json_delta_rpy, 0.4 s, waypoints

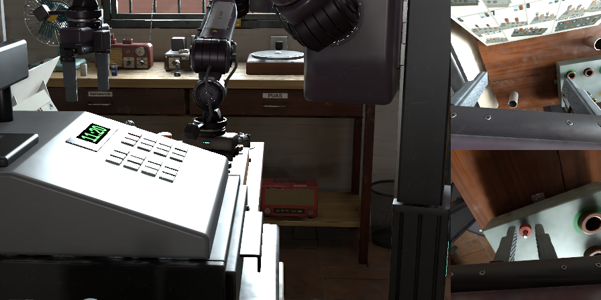R 325 119 78, 0 0 -100, 100 -2 0, 27. L 508 300 314, 0 0 -100, -2 -100 0, 110. Base. Camera -175 1540 561, 30 -92 -26, -95 -31 0

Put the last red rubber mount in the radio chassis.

{"right": {"position": {"x": 5.9, "y": -44.5, "z": 46.8}, "rotation": {"roll": 0.0, "pitch": 0.5, "yaw": -4.8}, "grip": 0.32}, "left": {"position": {"x": 0.0, "y": -0.1, "z": 0.0}}}
